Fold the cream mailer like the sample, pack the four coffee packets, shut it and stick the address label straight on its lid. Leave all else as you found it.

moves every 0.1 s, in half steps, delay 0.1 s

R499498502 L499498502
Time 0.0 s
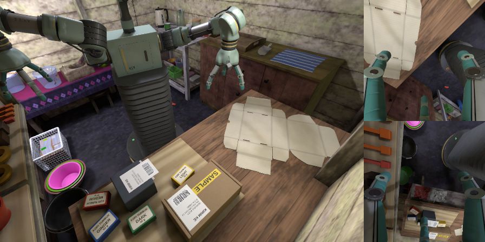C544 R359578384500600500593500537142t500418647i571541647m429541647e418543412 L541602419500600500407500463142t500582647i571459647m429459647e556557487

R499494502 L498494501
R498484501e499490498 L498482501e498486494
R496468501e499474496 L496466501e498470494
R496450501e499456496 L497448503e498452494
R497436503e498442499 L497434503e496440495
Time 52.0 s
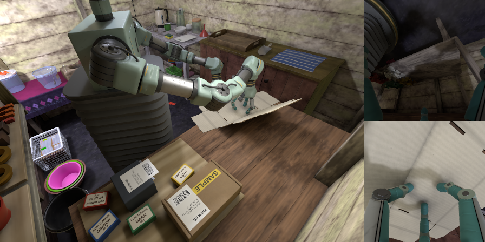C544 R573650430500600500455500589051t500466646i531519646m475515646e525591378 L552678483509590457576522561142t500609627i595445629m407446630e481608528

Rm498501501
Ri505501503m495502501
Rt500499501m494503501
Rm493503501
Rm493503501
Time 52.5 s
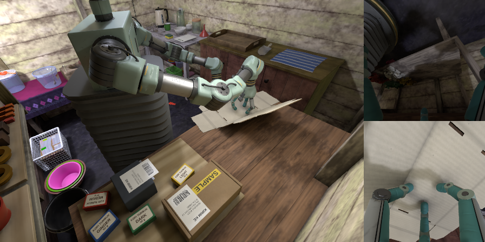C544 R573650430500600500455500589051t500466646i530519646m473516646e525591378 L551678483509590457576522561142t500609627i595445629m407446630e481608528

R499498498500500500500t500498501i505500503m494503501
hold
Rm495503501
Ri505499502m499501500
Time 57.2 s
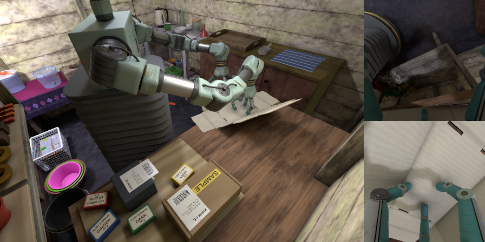C544 R573650430500600500456500590064t500458647i534517647m465521647e525591378 L554657492505597475576512563142t500609627i595445629m405445629e486594535

R494496537t500499499i510506500m497501499
R497498540t500496499i512508499m495502499 L492492509
R499500538499502498500i504505499
R501500537t500493500i501504499m495503500
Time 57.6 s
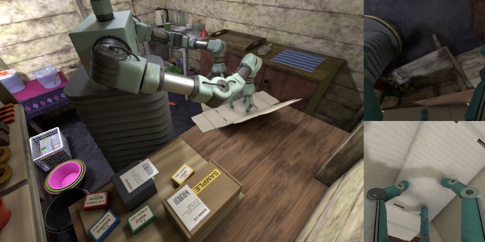C544 R573650436501600500456500590080t500454646i546523647m460523646e524590384 L552655496505597475577512563142t500609627i595445629m405445629e484593537

R499500538m495503500
R492502538t500494500i500503499m495503500
R486504538
R478504532500496500500i501503500
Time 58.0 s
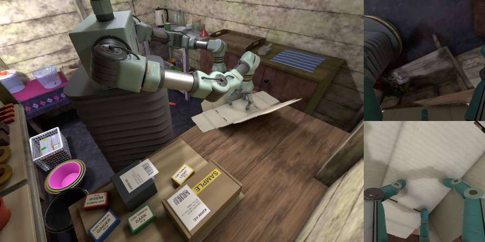C544 R573650442501600500457501590089t500447647i547525646m454526646e524588391 L553655496505597475577512563142t500609627i595445629m405445629e484593537

R474502524500490500500i501504500
R468502520500484500500i501504501
R466502518502482499500
R463502517500482500500m500503500
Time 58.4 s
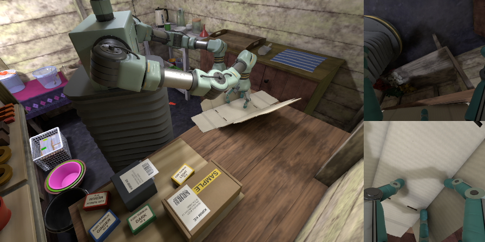C544 R570650446501600500452500588091t500446646i546526646m453525646e523589393 L553655496505597475577512563142t500609627i595445629m405445629e484593537

R463502515500482500500i503504501m500504501
R463504515500480500500
R465504515500482500500i505504501
R471504509500486500500
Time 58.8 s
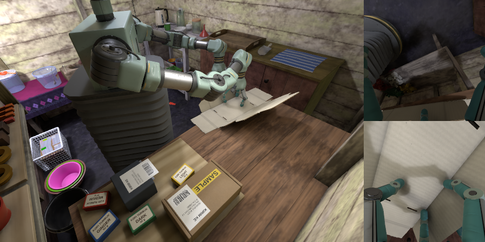C544 R565650449501600500444500583091t500446646i544527647m452527647e522591392 L553655496505597475577512563142t500609627i595445629m405445629e484593537

Ri506504500
Ri506504500
Ri507504500
Rm502502499
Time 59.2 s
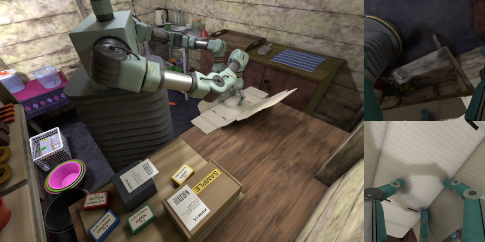C544 R563650450501600500440501580092t500445646i545527647m453527647e522591392 L553655496505597475577512563142t500609627i595445629m405445629e484593537

Ri507504500
Ri507504500
hold
R493502498i508505500 L497496497
Rt500501501
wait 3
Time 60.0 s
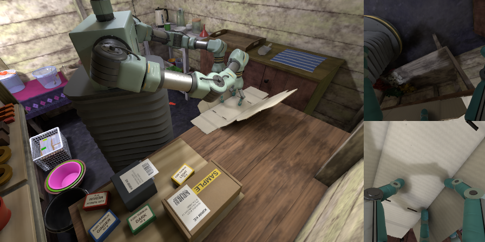C544 R563650450501600500440501580092t500446647i547527647m453528646e522591392 L552655496505597475577512563142t500609627i595445629m405445629e484593537

R491470497t500497500i510506499m497503501 L488462514
R486436494t500495500i511508499m495504501 L479430527501498502500t500496503i496503503m504502503
R478414483502508501500t500494499i511508498m494503500 L477410519502490501500t500497502
R468414470501518504500t500495500i502502500m495501500 L480412496503482503500t500492506i489506509m511506509
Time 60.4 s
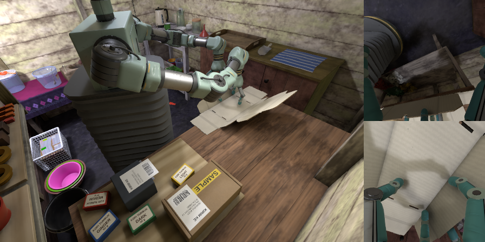C544 R562643450501600500441500580107t500442647i557534646m449531647e524589390 L550648499505597475576513564142t500606629i592447631m408447631e482588542

R452436452502532506500t500495500i498498501m496501500 L487424464506476505500t500495504i496503503m505503503
R438454439503540510500t500496500i497498501m496501500 L494432445506474505500t500495504i496502502m504502502
R429470429503548512500t500495500i500499501m496502500 L496436438506472507500t500496503i499501500m501501500
R422476425501550512500m496502500 L498440436506472505500t500497503i497501501m504502503
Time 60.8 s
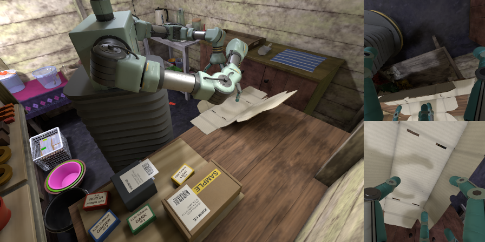C544 R554635442497600502457497590112t500436647i556533647m445532647e527586377 L549637493506597478566512574142t500600634i586450635m414450635e485582542

R419478424501552512500t500495500i504502500m496502500 L502444437506472505500t500497503i495503504m505503504
R417480424502550514500 L507450438506472505500t500494506
R417480424502552514500t500495500i504503500m495503500 L515460439506472507500t500496504m504502504
R419480424502552514500i503501500m497502500 L524472441506472507500t500492505i494503505m507504505
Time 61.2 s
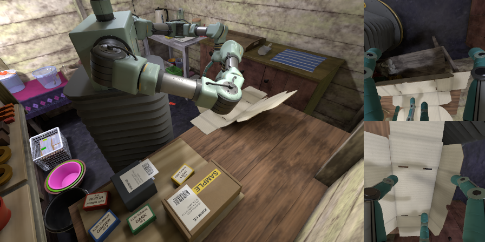C544 R541632431492600504483494598122t500431647i560535647m441534647e528583361 L550629484506598482554511584142t500595639i582453639m418453639e491576538

R422482425502552514500t500495500i505503500m495503500 L533480442506472505500t500493504i492504506m504502503
R426486426502550514500i503501500e480490406 L536488446507472504500t500490506i494504505m505503504
R433490430502550514500t500494500i505503500m495503500e476496411 L538488445507472504500t500491505i496503503m504502503
R441496434501550512500t500497500i502501500m498501500e472502419 L538490447507472504500t500494503i496503503m507504504
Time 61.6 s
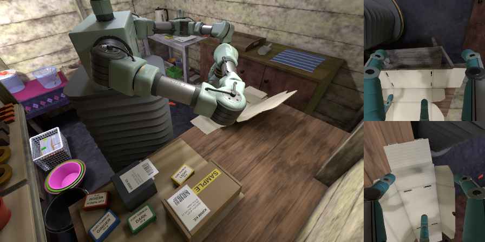C544 R530630419487599509511493599134t500425647i565537647m435538647e525580345 L556627475506599487540510591142t500585645i575457644m424456644e499572529

R449502440501550512500t500495500i505503500m495503500e469506424 L540490446506472505500t500493501i495503502
R454506443501550512500i502502500m497501500 L538492447506472505500t500493500i492504502m508505502
R457508446501552512500t500494499i505503499m495503499 L536494446506470505500t500494500i496502501m508505501
R459510445501552512500t500497499 L534500444507470504500t500495500i495503500m508505500
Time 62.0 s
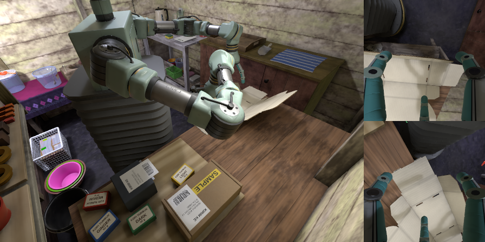C544 R522631410484598514539494592142t500419647i569540647m430540647e520581333 L563626467504599491525508596138t500576647i568461647m433462647e506570519

R459510445501550512500t500494497i505503497m495503497 L529506441507470504500t500498500i496502500m504502500
R461514447503550512500t500498499i503501499m497502499 L522512441507472504500t500495500i493504500m504502500
R470522446503550512500t500494497i505503497m495503497 L517520439506472505500t500493500i496502500m504502500
R478536446503548512500t500498499i502501499m498501499 L513522440505472503500t500491500i493504500m504502500
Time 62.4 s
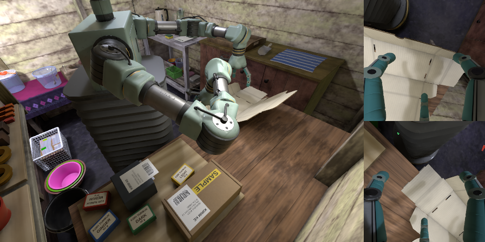C544 R517633402482596520563496578142t500414645i574543645m425543645e513582321 L567628458502600495509504599125t500570647i561465647m439465647e511568507

R495558447501544510500t500494496i506503496m495503496 L513526438505472503500t500493500i496502500m504502500
R508572450500538508500 L511530440505472503500t500494500i496502500m504502500
R512562463500528506500i504502497e459536473 L509542447505476503500i496502500m504503500
Rt500498499 L506558458505480503500t500501500i496502500m504502500
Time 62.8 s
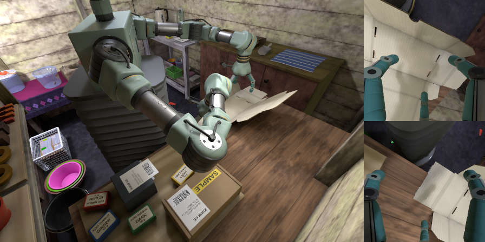C544 R517643394482595524578499562142t500409641i580546641m421546641e505586313 L570633448501600498494502600112t500562647i557467647m444467647e514570495

L503580474502486501500t500501500
L500592485t500498501i493504501m508505501
L499586496t500499500i500501500m501500500
R500496506 L498566499500500500500t500496500i493504500m507504500
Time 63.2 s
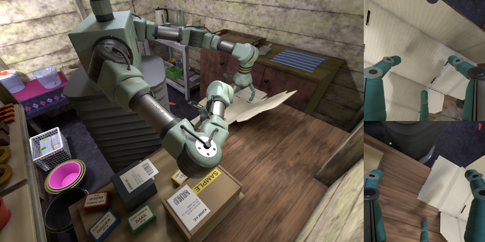C544 R517645393482595525580500560142t500407640i580546640m420546641e503588312 L570646445500600500488500599103t500561647i551470647m449471647e514577487

R514496521 L498538501t500501499i502499499m497498499
R530496537
R536490552 L496508501i504497500m495497500
R530482560 Li504497500m495497500
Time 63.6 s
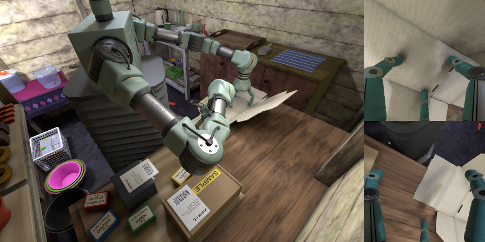C544 R521645397482595525580500560142t500407640i580546640m420546641e507588317 L571650445500600500488500599103t500562646i551471646m449471646e513580485

R510470562 Li505496500m495497500
R492460563 Li505496500
R484456565 Li506495500m494497500
R491458569
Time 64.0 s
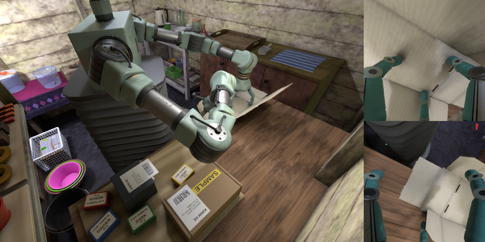C544 R521640406482595525580500559142t500407640i580546640m420545641e513586324 L571650445500600499488501599106t500562646i552471646m447469646e513580485

R508464569m501502500 Li506495500
R528470565 Li506495500
R548478557e533496561
R561490544
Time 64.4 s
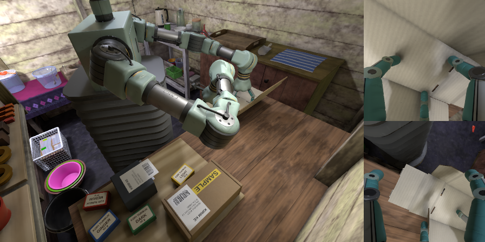C544 R524635416482595525580500560142t500407640i580546640m420546641e519584334 L571651445500600499488501599110t500562646i555468646m445468646e513580485

R568502532
R567512522m500502499 Li503498500m498499501
R561520509 Li502498500
R551522502 Li502499500
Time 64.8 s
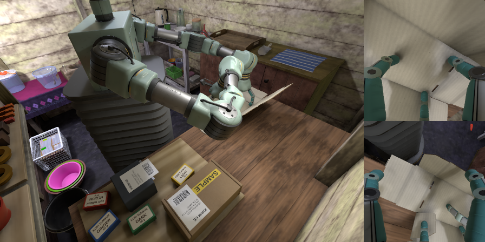C544 R535636421482595525580500560142t500407640i580546640m421546641e522585340 L571650445500600499488501599111t500562646i556467647m445468647e513580485

R532518497m499502498 Li501500500m500500501
Lt500495501i494504501m506503501
Rm498502499 Lt500491500i489507501m512507500
Lt500488500i484509501m516509500
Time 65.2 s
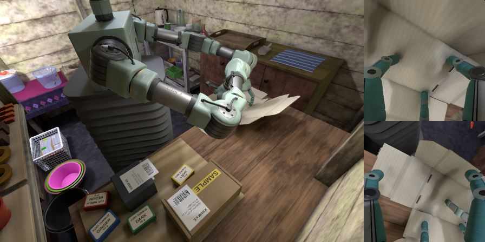C544 R539639420482595525580500560142t500407640i580546640m421547640e522586341 L571650445500600499488501599108t500560647i555468647m446469647e513580485

Lt500489500
Rm498501499 Lt500497500i489506500m508504500
Rm498500499 Lt500503500i495502500m501500500
R501498502 Lt500505500i499500500m498498500
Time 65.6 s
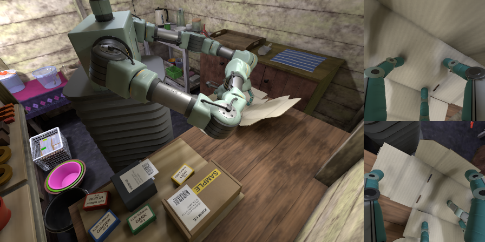C544 R539639420482595525580499560142t500407640i580546640m420547640e522586341 L571650444500600499488501599089t500552646i547473647m455475647e513580485

R503498503 Lt500506500i502499500m496497500
R504498505 Lt500505500i503498500m495497500
Lt500506500i508496500m490495500
Rm499500500 Li509496500m488494500
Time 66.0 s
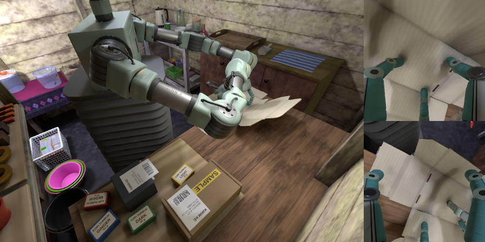C544 R540639421482595525580499560142t500407640i580546640m420547640e522586342 L571650444500600499488501599096t500559647i547472646m454473646e513580485

Li510496500m487494500
Li510496500m490495500
Li509496500m493496500
hold
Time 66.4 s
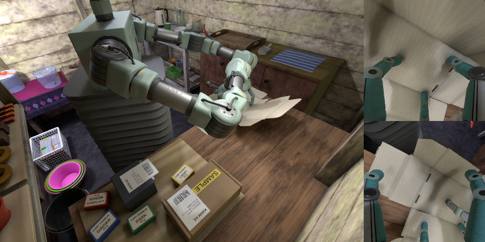C544 R540639421482595525580499560142t500407640i580546640m419546640e522586342 L571651445500600499488501599110t500562647i554469647m443467647e513580485

R484490501 Lt500501500i506497500m498499500
R458476500
R434468488m501500500 L494506502502500499500i504499500m500501500
R423466473 Li503499500m501501500
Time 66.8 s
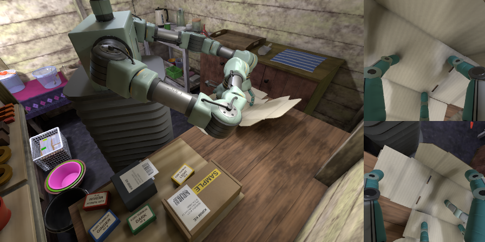C544 R535636421482595525580499560142t500407640i580546640m419547640e522585340 L571651445500600499488501599114t500562646i557468647m442466647e513580485

R423478452 Li502499500m502502500
R431490435e464502429 Lm503502500
R435500434494500495500 Li501500500m504502500
R430506446484500488500 Lm504502500
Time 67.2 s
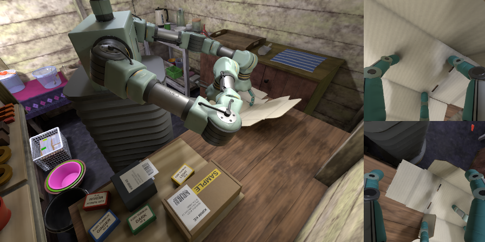C544 R524634412483595525580499560142t500407640i580546640m420546640e517584329 L571651445500600500488500599113t500562647i557468647m443467646e513580485

R423510465472500481500 Li500500499m505502500
R421512480464500477500 Li499500500m505502500
R428516490461500474500
R441520497463500473500 Li498500501m504502501
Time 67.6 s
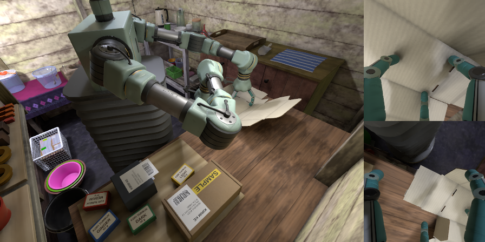C544 R513636406494599509580499560142t500407640i580546640m420546640e520580331 L571651445500600500488500599111t500563646i556468646m445468646e513580485

R456524505463500473500
R468528512463500473500 Li498501501m504502501
R477532519463500473500 Li497501501
R483534522462500472500e536486644 Lt500499500m504502501
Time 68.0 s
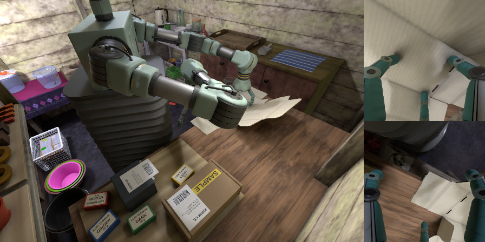C544 R507641406509599489580500560142t500407640i580546640m420546640e527576348 L571651444500600500488500599111t500563646i556468646m446469646e513580485

R500530527468500476500 Li496501501
R526518530
R548502528 Li495502501
R562488519 Lm504502501
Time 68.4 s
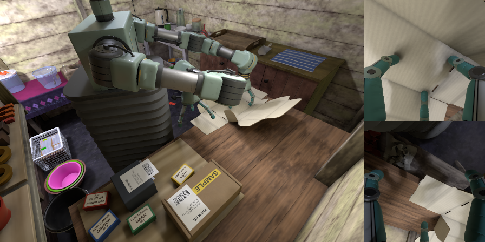C544 R510645410519595476580499560142t500407640i580546640m420546640e530575364 L571651445500600499488501599110t500562646i556468646m446469646e513580485

R561476501e498490473 Lt500499501
R557468481 Li494502501
R555462469 Li494502501m504502501
R561460467i499501500 Li494503501
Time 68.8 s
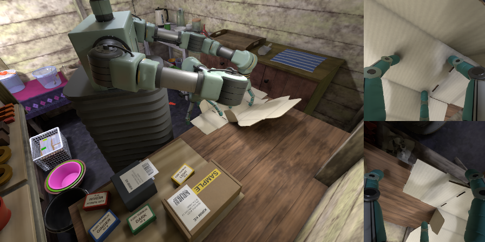C544 R519641409519595476580500560142t500407640i581545640m420546640e530572359 L571650445500600500488500599110t500562647i556468646m446469647e513580485

R565462481499502498500 Lt500499500i493503501
R568466498
R566474520i499502500e502492508
R562482540e504504528 Li493503501
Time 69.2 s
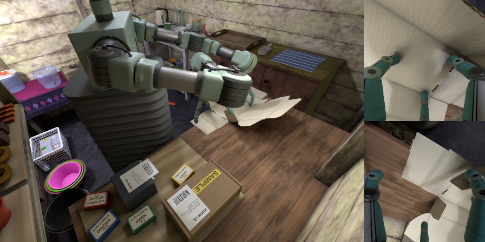C544 R530636407519595475580500560142t500407640i580545640m420546640e530568354 L571650444500600499488501599109t500562647i555469646m446469647e513580485

R554494555i499502500
R543506562 Li493503501
R531516562i499503500 Lm504501501
R518522555
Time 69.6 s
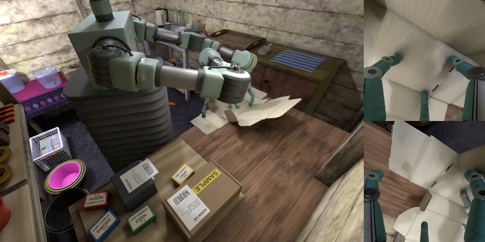C544 R538636416519595475580500560142t500407640i579546641m420546640e531570362 L571650444500600499488501599109t500562647i554469647m446469647e513580485

R504512528
R490490488i501501499
R470474455i502501499 Lt500499500
R450468438e498474442
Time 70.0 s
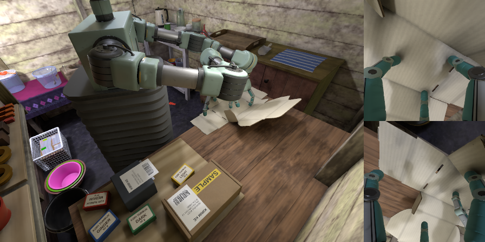C544 R537636418519595475580499560142t500408641i578548641m420546640e531570363 L571650445500600499488501599108t500562647i553469647m446469647e513580485

R430478441i503500499 Lt500499499
R416490456i502499499
R423498473i500499500
R448500486 Lt500501500i495502501
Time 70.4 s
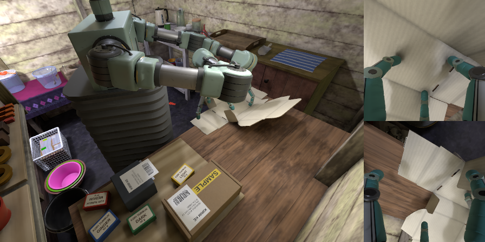C544 R526634409520595476580499560142t500408641i580547640m420546640e531566357 L571650444500600499488501599107t500561646i553469647m446469647e513580485

Lm504500500
R491498498i500499500
hold
Li496502501
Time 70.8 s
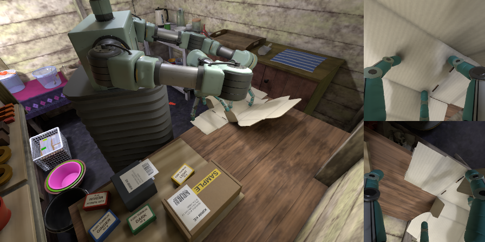C544 R523634408519595475580499560142t500407640i580546640m420546640e531565357 L571650444500600499488501599107t500562646i553469647m447469646e513580485

R498498501
hold
R496482501t500503501i498499501m502498501 L495488504t500504500i500500501m499498500
R493454498t500507503i493496504m508495504 L495456504i500499501m498498501
R492436502502502501500t500501500i499500500m501499500e504448499 L493426506t500507501i505497501m495496501
R497436509505508503500t500507503i490495505m510495505e503456495 L490400509i506497500m494497500
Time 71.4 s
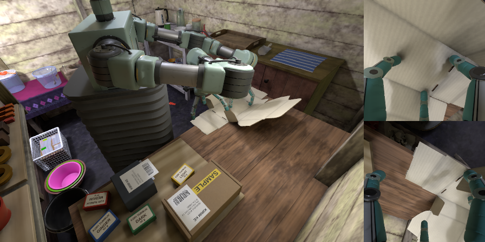C544 R523630408519595476580499560142t500412642i576544642m425543643e532561357 L571646445500600500488500599113t500567646i554468648m444467647e514577486

R502456522509516503500t500499501i500501501m498501500 L477402519499502498500t500505500i507496499m494498499
R514478533512522505500t500501502i500500501m499501501 L461412537497506497500t500504500i507497499m494498499
R521496544514524506500t500501502i500500501m499500501 L444428556494510495500t500505500i507497499m494497500
R527506548514526506500t500500499i493495504m508495504 L427444576494514493500t500505500i506497500m494497500
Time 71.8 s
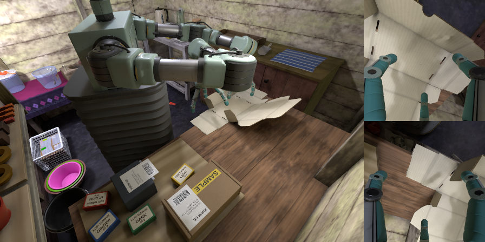C544 R524625412515597479586498551142t500413644i575544644m424544643e532558358 L566632449502600499491501600129t500573647i563464647m437464647e514570498

R530510552516526506500t500504502i498498502m503498502 L415458586491516492500t500504500i504497500
R532510551516526506500t500508503i494496503m508496503 L405470587491516492500t500505500i505497500m495497500
R536510552516526506500t500516506i485492505m515491505 L399484580491520490500t500505500i504497500m496497500
R544510551516524506500t500500499i498499501m502499501e499538517 L392502572488524489500t500506499i505497499m495497499
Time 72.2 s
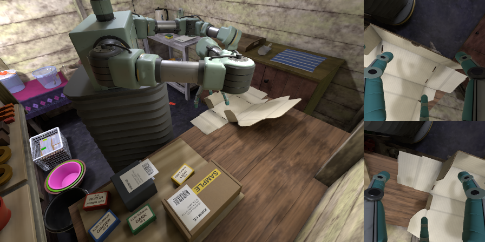C544 R529627421508599486592498539139t500422648i567539648m434538648e532562360 L553627462507600494499506600142t500580647i569460647m430460646e505568521

R558510554516524504500t500503501i492496502m508495502e499540523 L387518563488528487500t500505498i504498498m496498498
R571510556514524504500t500496498i506503497m494504497e498542528 L382532554485528486500t500506497i505497497m495497497
R582510557514524504500t500504501i497499500m503498500 L379540548485530486500t500506497i505497497m495497497
R586510558514522504500t500500499i504502498m495503498 L378544547485530486500t500507496i506497496m494497496
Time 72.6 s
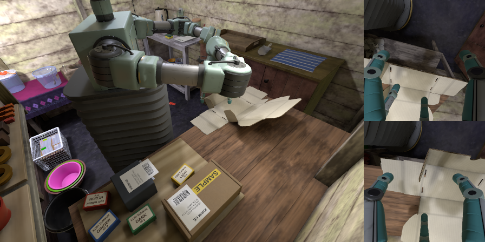C544 R539628430504600493597498526135t500422647i565538648m436537648e532567364 L535631471513598486515513598142t500587644i574457644m425457644e491575539

R582518553514520504500t500504501i497498501m503498501 L382550539485530486500i505497497m495497497
R572532545513518502500t500500499i502501498m498501498 L390556529487528485500t500506496i506497496m494497496
R560552534511514501500 L401568511488526487500t500503498i503498498m497498498
R544576522506508500500 L416580490490524488500t500506495i506497495m494496495
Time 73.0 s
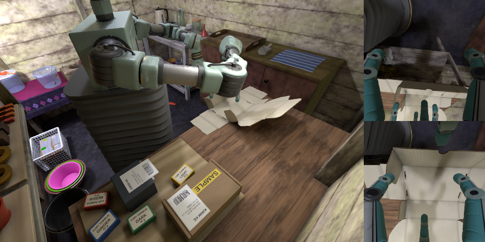C544 R551633438501600499599499515134t500424647i565537647m436537647e531573371 L518640476518595476531518593142t500594640i580454640m419454640e473584551

R531588514t500499500m498501500 L429592471491522490500t500504497i504498497m496498497
R520592504 L439600456491520490500t500508494i507496494m493496494
R513580500 L445606448491518490500t500505496m496498496
R506562498 L448608443491518490500t500507493i508495494m493496494
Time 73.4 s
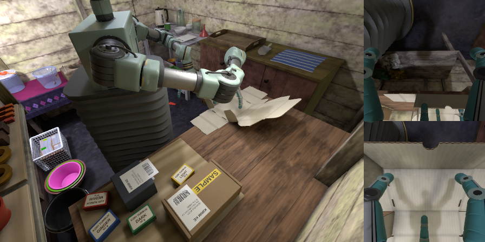C544 R556647440500600500599500514137t500423647i566538646m434538647e528582376 L508655470520593469543520588142t500601634i587450635m413450635e464595551

R499540498 L451606441491516490500t500504496i505497496m495497496
R498520499 L460598435491514490500t500506495i507496495m493496495
Rm500501500 L478580425494512493500
L503558412
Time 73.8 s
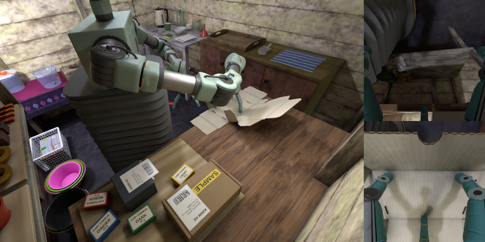C544 R557651441500600500599500514138t500422646i566538646m433538647e527585377 L501671461522590463551522583142t500607629i594445629m407447631e458608545

L519534417499504498500
Ri501500501 L518516442
hold
hold
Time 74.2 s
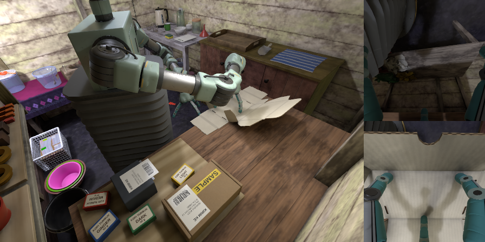C544 R557651441501600500599499514138t500422646i566538647m433538647e527585377 L504676450522590462553522582142t500608628i595445629m406446630e463614536

Rt500502500
Rm501502500
Rt500502501
Rm501502499
Rt500503501i501501499
